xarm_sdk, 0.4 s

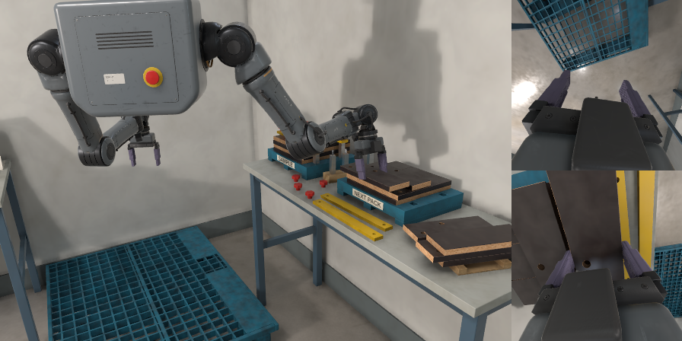R 308 -676 984, -22 -13 -97, -50 87 0, 88. L 525 214 977, 0 0 -100, 0 -100 0, 94. Base. Camera -1071 -361 1501, 94 7 -34, 6 -100 -5
right.set_servo_cartesian([308.3, -676.1, 983.9, 180.0, -15.0, -150.0])
right.set_gripper_position(792)
left.set_servo_cartesian([524.5, 214.0, 976.7, -180.0, 0.0, 0.0])
left.set_gripper_position(850)
base.move(0.0, 0.0, 0.0)

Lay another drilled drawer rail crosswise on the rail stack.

right.set_servo_cartesian([309.4, -676.3, 975.5, 180.0, -15.0, -149.9])
right.set_gripper_position(705)
left.set_servo_cartesian([524.7, 213.4, 976.7, -180.0, 0.0, 0.0])
base.move(0.0, -0.1, 0.0)
